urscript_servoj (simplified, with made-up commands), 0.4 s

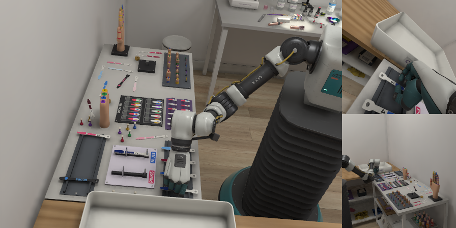R joints 36 34 91 45 -82 -16, 583 -397 16, 0 0 -100, 95 32 0, 4, tips 18 33 106, 18 61 108, 6 43 74, -10 40 66, -22 39 59. Torso joints 214. Base. Camera 1242 -270 854, -75 -22 -63, -36 93 11
servoj([0.6253, 0.5999, 1.5919, 0.7922, -1.4333, -0.2770])
rq_move(245)
set_thumb([0.018, 0.033, 0.106])
set_index([0.018, 0.061, 0.108])
set_middle([0.006, 0.043, 0.074])
set_ring([-0.010, 0.040, 0.066])
set_little([-0.022, 0.039, 0.059])
set_torso([0.214])
set_base([0.000, 0.000, 0.0000])

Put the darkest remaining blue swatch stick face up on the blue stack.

servoj([0.6117, 0.5949, 1.5855, 0.7879, -1.4151, -0.2851])
rq_move(244)
set_middle([0.006, 0.043, 0.075])
set_little([-0.021, 0.039, 0.059])
